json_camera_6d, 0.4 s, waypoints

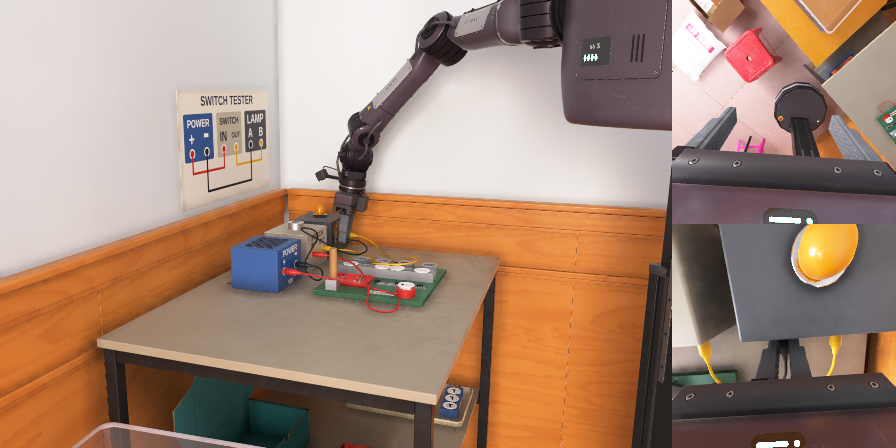R 20 33 1610, -14 96 25, 35 -19 92, 11. L 129 -232 565, 0 98 21, -34 -19 92, 110. Base. Camera 413, 0 -98 -21
{"right": {"position": [0.020, 0.033, 1.610], "rotation": [-0.927, -0.218, 0.304, 0.345, -0.190, 0.919], "gripper": 0.011}, "left": {"position": [0.129, -0.232, 0.565], "rotation": [-0.939, 0.072, -0.336, -0.343, -0.194, 0.919], "gripper": 0.110}, "base": [0.000, 0.000, 0.000]}

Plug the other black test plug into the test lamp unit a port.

{"right": {"position": [0.006, 0.031, 1.614], "rotation": [-0.923, -0.240, 0.300, 0.348, -0.192, 0.918], "gripper": 0.000}, "left": {"position": [0.128, -0.231, 0.566], "rotation": [-0.939, 0.074, -0.335, -0.343, -0.193, 0.919], "gripper": 0.110}, "base": [0.000, 0.000, 0.000]}
